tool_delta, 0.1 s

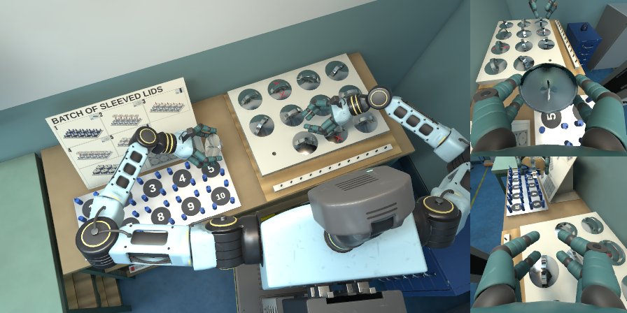R 234 1059 523, -83 55 -9, -11 -1 99, 25, tips 18 -20 130, 19 21 131, -19 20 131, -19 -21 131. L -70 1059 437, 82 55 16, 19 0 -98, 76, tips 19 46 131, 19 -46 131, -19 -47 131, -19 46 131. Base. Camera 2057, 0 93 36, 100 0 0

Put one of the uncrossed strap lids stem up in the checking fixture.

R490498504501477499501i500500500m500500500r500500500 L446515437501478497485t500493500i500512500m500513500r500486500 B500500500
